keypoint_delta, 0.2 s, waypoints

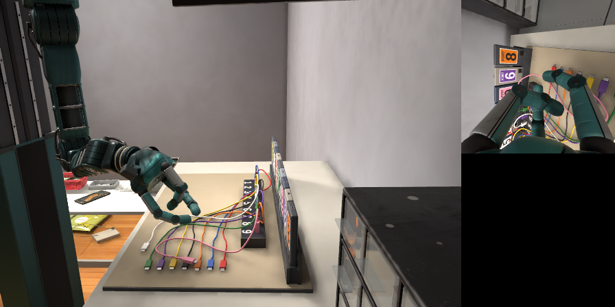R -87 300 650, 72 62 -30, -51 77 38, 27, tips 0 30 107, 15 9 152, -15 9 153. Base. Camera 436, -1 27 96, 100 3 0

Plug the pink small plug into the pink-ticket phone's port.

R502519501479535514472519508t500500500i500500501m500499499 B500500500
